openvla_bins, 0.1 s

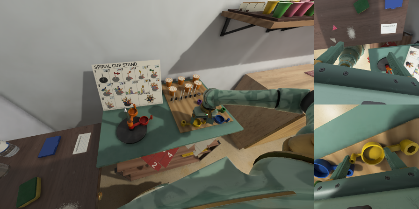R 257 104 636, 0 67 74, -100 5 -5, 83. L -472 99 220, 0 66 75, 11 -74 66, 110. Base. Camera 577, 0 -67 -75

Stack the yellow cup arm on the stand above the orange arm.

128 122 121 128 127 127 177 128 128 128 128 128 128 255 128 128 128
